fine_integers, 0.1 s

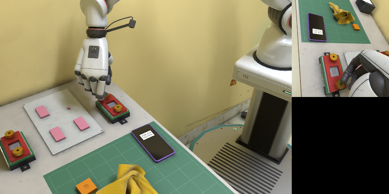R 559 -396 851, -19 -12 -97, 81 54 -22, 21, tips 24 37 154, 24 95 156, 9 62 105, -14 57 94, -30 55 84. Camera 1086 258 1449, -60 -53 -60, -66 75 0
55918,-39644,85133,-14309,-26549,2992,2060,2370,3657,15433,2398,9542,15602,915,6151,10506,-1421,5737,9389,-3042,5527,8440

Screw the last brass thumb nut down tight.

56972,-39069,84846,-13203,-27679,2047,2431,2396,3613,15435,2206,10252,15880,912,6153,10519,-1430,5739,9409,-2999,5525,8428
